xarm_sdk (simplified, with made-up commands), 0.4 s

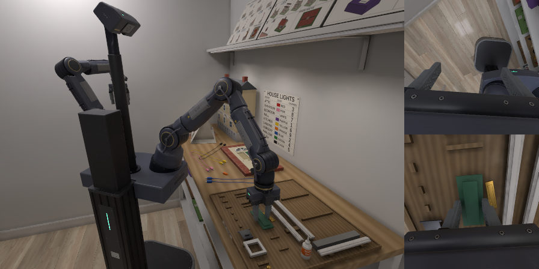R -101 -631 914, 1 0 -100, 58 -81 0, 37. L 321 310 1231, 0 0 -100, 0 -100 0, 110. Base. Camera -807 -672 1471, 89 34 -32, 34 -94 -3
right.set_servo_cartesian([-101.0, -631.2, 914.1, 179.8, -0.4, 35.5])
right.set_gripper_position(284)
left.set_servo_cartesian([321.3, 310.2, 1230.7, -179.9, 0.1, 0.0])
left.set_gripper_position(850)
base.move(0.0, 0.0, 0.0)

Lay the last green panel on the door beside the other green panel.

right.set_servo_cartesian([-101.0, -631.1, 914.3, 179.8, -0.3, 35.5])
right.set_gripper_position(0)
left.set_servo_cartesian([321.2, 310.1, 1230.8, -179.9, 0.1, 0.0])
base.move(-0.1, 0.0, 0.0)
